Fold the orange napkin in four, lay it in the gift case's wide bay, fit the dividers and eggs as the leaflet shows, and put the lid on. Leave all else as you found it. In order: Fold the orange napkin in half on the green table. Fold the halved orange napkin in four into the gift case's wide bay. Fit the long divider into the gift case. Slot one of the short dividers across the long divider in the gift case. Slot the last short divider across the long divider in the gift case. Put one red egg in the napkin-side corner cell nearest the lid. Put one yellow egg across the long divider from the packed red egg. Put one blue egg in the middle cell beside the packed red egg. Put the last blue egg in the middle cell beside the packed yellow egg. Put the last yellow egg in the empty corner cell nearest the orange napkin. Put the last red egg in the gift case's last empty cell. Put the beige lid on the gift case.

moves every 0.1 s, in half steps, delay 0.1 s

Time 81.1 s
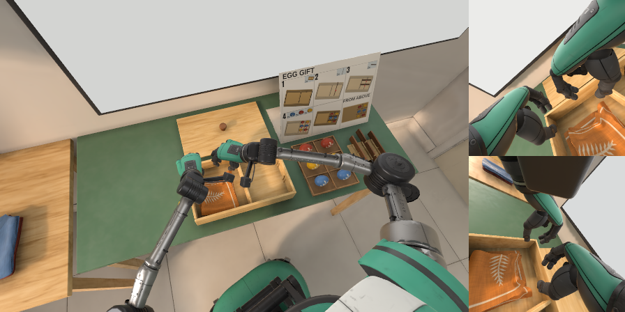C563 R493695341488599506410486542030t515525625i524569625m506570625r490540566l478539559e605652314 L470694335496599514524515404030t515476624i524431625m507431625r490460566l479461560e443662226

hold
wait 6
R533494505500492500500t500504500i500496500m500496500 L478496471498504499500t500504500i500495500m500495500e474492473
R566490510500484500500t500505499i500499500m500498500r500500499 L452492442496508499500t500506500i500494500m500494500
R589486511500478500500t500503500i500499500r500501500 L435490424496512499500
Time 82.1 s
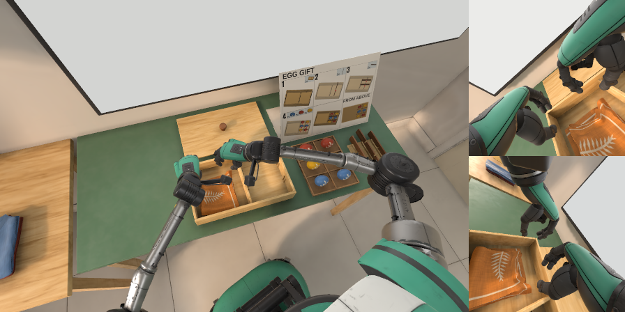C563 R498694342488599506409486539026t515526625i524568625m506568625r490540566l478539559e607651313 L467693331496599513522514403034t515477624i524429625m507428625r490460566l479461560e441661224

R598484512498474499500t500502500i500499500m500499500 L434490418496514499500
R601482514499474497500t501505499i500497499m500497499r500500499l501500499 L431490416494514498500
R602484517499474497500t500501500i500499500m500499500r500499500l501500500 L429490415493514500500
R602484517498474499500t500499500i500499500m500499500 L429490415493514500500
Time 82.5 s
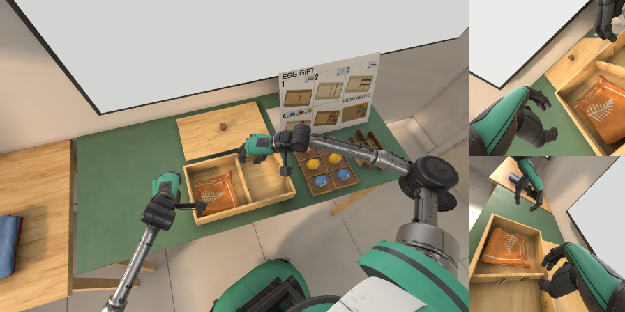C563 R521691345488599503403487519019t515531624i524566625m506565625r490540565l479539559e627642306 L451691312498599510511510401042t515482624i524425625m507425625r490460566l479461560e429658202

R602484517498472499500r500500501l500500501 L429488415494512498500
R603484515499472497500 L429488415494512498500e476462410
R598484515498474496500t500499500 L429490415493514500500
R585486513497478498500 L428488417494514501500
